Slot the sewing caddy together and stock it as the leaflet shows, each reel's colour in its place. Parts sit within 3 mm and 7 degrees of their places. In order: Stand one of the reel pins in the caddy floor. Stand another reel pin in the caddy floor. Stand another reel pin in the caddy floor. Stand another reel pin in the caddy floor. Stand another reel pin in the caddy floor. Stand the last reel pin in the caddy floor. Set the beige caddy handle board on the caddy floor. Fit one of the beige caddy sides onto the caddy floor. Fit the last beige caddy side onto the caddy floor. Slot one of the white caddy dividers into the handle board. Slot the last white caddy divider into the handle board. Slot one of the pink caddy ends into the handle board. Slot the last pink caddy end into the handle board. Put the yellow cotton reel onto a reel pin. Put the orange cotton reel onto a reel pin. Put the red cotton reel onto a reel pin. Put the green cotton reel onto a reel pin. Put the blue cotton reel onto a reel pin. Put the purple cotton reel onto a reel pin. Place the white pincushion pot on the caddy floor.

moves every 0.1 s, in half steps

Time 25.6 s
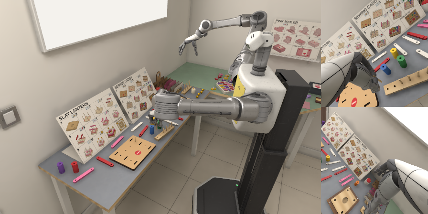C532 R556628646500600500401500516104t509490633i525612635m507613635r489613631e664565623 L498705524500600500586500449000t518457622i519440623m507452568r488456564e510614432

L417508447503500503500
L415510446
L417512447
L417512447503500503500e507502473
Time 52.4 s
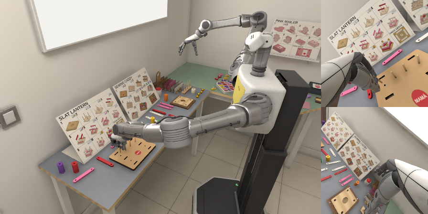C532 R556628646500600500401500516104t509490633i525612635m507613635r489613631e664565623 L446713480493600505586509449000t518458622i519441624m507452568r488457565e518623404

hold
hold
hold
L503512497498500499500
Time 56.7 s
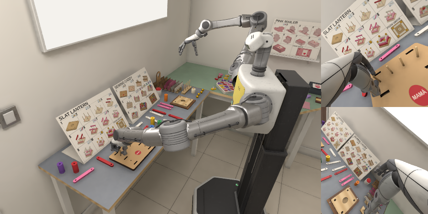C532 R556628646500600500401500516104t509490633i525612635m507613635r489613631e664565623 L446721480493600504586508449007t517465622i518433624m507453580r489457571e517628406

L504460501
L516460510
L533472525e496472509
L551480542499500498500e494476515
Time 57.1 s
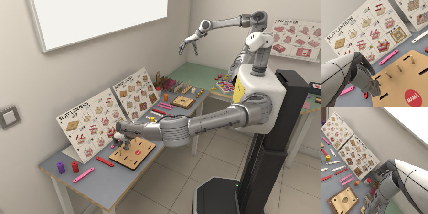C532 R556628646500600500401500516104t509490633i525612635m507613635r489613631e664565623 L451713484493600504586508449007t517465622i518433624m507453580r489457571e517623405

L565482559e493482519
L574486565499500498500
L578488566499500498500
L577488568499500498500
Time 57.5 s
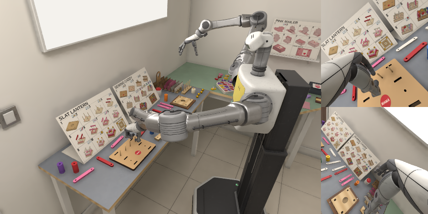C532 R556628646500600500401500516104t509490633i525612635m507613635r489613631e664565623 L467711498495600503586506449007t517465622i518433624m507453580r489457571e515620410

L578492566499500498500
L578494566497500497500
L578494566
L577496568499500498500
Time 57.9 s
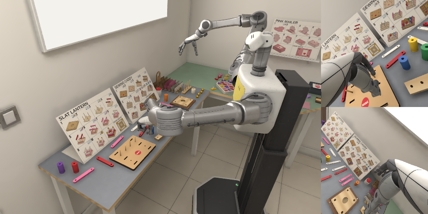C532 R556628646500600500401500516104t509490633i525612635m507613635r489613631e664565623 L483710513496600502586504449007t517465622i518433624m507453580r489457571e512621419

L577496568
L578496566499502498500
L578498566
L578500566499500498500
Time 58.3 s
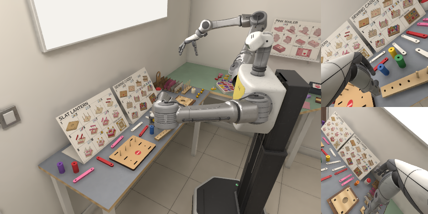C532 R556628646500600500401500516104t509490633i525612635m507613635r489613631e664565623 L500709528498600501586502449007t517465622i518433624m507453580r489457571e510624433

L578502566
L576506566499500498500
L571508560
L554512545
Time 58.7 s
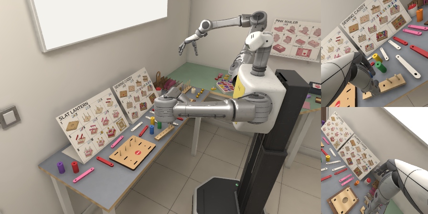C532 R556628646500600500401500516104t509490633i525612635m507613635r489613631e664565623 L516711542499600500586501449007t517465622i518433624m507453580r489457571e509628450

L537514531501500498500
L519508513
hold
hold
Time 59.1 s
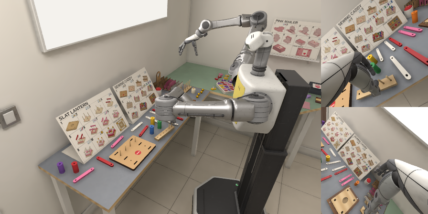C532 R556628646500600500401500516104t509490633i525612635m507613635r489613631e664565622 L519713545500600500586500449007t517465622i518433624m507453580r489457571e510631456

hold
L501516498
L501534498
L501538498
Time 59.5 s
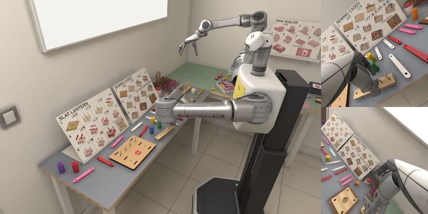C532 R556628646500600500401500516104t509490633i525612635m507613635r489613631e664565622 L519718545500600500586500449007t517465622i518433624m507453580r489457571e510633456

L501530498
L503516497
hold
hold
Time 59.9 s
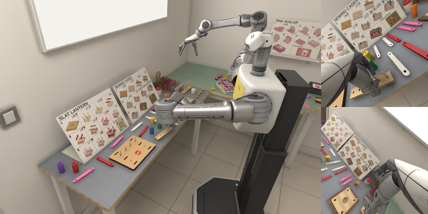C532 R556628646500600500401500516104t509490633i525612635m507613635r489613631e664565622 L519721545500600500586500449007t517465622i518433624m507453580r489457571e511636457

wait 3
Lt501497500i501504500
Lt501495500i501506500
hold
Lt501495500i501506500
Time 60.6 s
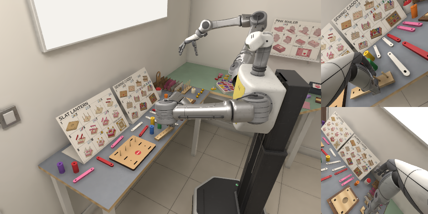C532 R556628646500600500401500516104t509490633i525612635m507613635r489613631e664565622 L519721545500600500586500449000t518461622i519438624m507453580r489457571e511636457

Lt501495500i501506500
Lt501495500i500506499
L501490498t500498499i500502498
L502474499t501495497i501505496m500500498r500499498
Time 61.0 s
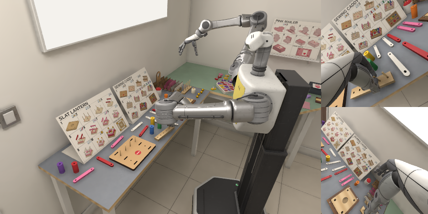C532 R556628646500600500401500516104t509490633i525612635m507613635r489613631e664565622 L519720545500600500586500449000t518459623i519441625m507453580r489457571e511635457

L502454499t501492496i502508495m500500496r500500497
L502438499t500493497r500500497
L502436499t500493498m500500497r500500497
L501446496t500493498m500500497r500500497
